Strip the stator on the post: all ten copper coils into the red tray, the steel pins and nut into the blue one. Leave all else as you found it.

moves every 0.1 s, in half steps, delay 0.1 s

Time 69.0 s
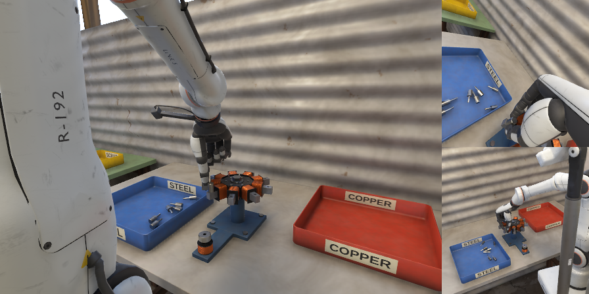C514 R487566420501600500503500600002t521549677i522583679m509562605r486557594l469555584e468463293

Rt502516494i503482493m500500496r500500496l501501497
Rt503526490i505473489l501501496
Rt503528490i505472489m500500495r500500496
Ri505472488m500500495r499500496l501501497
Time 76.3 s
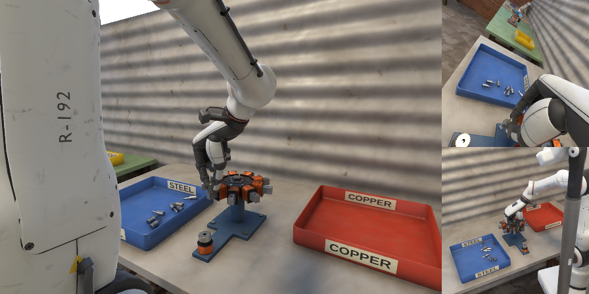C514 R492566405500600500438500579000t521550676i522582678m509562603r486557591l470556582e472463297

Rt503526490m500500495r500500496l501501497
Ri505472489m500500496r500501496l501501497
R500490498m500500496r500501496l500501497
R500478498m500500496r499501496l500501497
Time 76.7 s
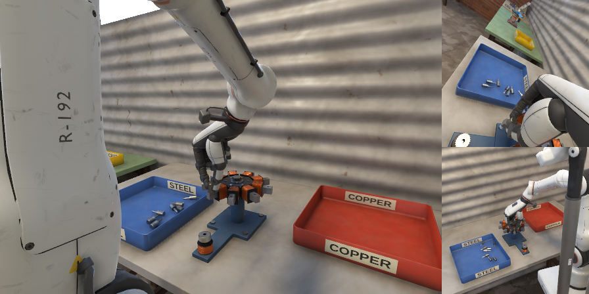C514 R492567405500600500438500579000t521551676i523582678m509562597r486558586l470557578e472463297

R500466498m500500496r499501496l500501497
R501456496m500500496r499501497l500501497
R501448496500506500500
R498450500500512500500m500501497r500502498
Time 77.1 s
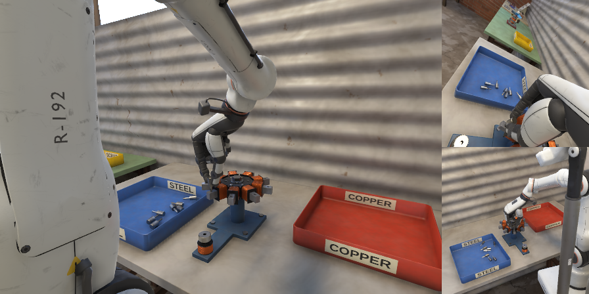C514 R491561405500600501438500579000t521551676i523582678m509562592r486559581l469559573e471463295

R479460507500522500500
R453474515500530500500
R432486522500534500500
R423498527500536500500
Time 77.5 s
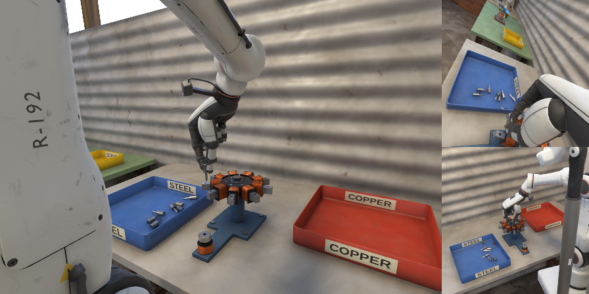C514 R485552407500600500454500589000t521551676i523581678m509563589r486560580l469559572e466463286

R421510528500536500500
R427520525502534500500
R436524523502530498500
R442528519502528498500
